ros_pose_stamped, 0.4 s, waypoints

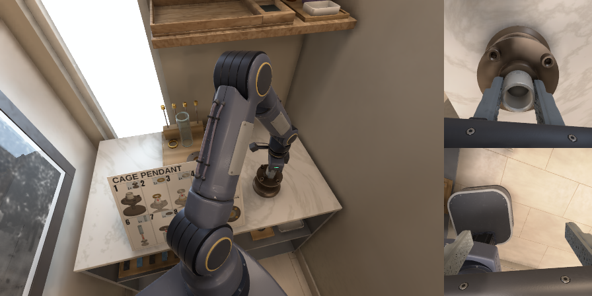R 313 -319 1112, 0 0 -100, 0 -100 0, 110. L 448 322 845, 1 0 -100, 69 72 0, 35. Base. Head 54 50. Camera 18 63 1541, 38 52 -77, 81 -59 0
right_pose: {position: {x: 0.3127, y: -0.3191, z: 1.1117}, orientation: {x: -1.000, y: 0.000, z: 0.000, w: 0.000}}
right_gripper: {position: 0.1100}
left_pose: {position: {x: 0.4483, y: 0.3216, z: 0.8453}, orientation: {x: 0.375, y: 0.927, z: 0.001, w: 0.002}}
left_gripper: {position: 0.0346}
base: {forward: 0.0000, left: 0.0000, turn_left: 0.000}
head: {pan: 0.940, tilt: 0.872}

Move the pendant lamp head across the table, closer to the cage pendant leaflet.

right_pose: {position: {x: 0.3129, y: -0.3192, z: 1.1115}, orientation: {x: -1.000, y: 0.000, z: 0.000, w: 0.000}}
left_pose: {position: {x: 0.4485, y: 0.3210, z: 0.8456}, orientation: {x: 0.375, y: 0.927, z: 0.001, w: 0.002}}
left_gripper: {position: 0.0486}
head: {pan: 0.937, tilt: 0.872}
